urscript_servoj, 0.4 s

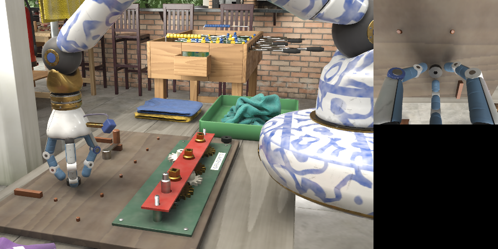R joints -20 59 -15 77 18 47 -62, 608 106 43, -1 0 -100, 48 87 0, 40, tips 0 -28 147, 24 14 147, -24 14 147. Torso joints 569. Base. Camera 170 784 397, 26 -92 -30, -96 -27 0
servoj([-0.3443, 1.0292, -0.2578, 1.3408, 0.3126, 0.8177, -1.0748])
rq_move(183)
set_thumb([0.000, -0.028, 0.147])
set_index([0.024, 0.014, 0.147])
set_middle([-0.024, 0.014, 0.147])
set_torso([0.569])
set_base([0.000, 0.000, 0.0000])

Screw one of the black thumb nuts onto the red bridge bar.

servoj([-0.3420, 1.0433, -0.2545, 1.3331, 0.3137, 0.8098, -1.0745])
rq_move(185)
set_thumb([0.000, -0.026, 0.147])
set_index([0.023, 0.013, 0.147])
set_middle([-0.023, 0.013, 0.147])
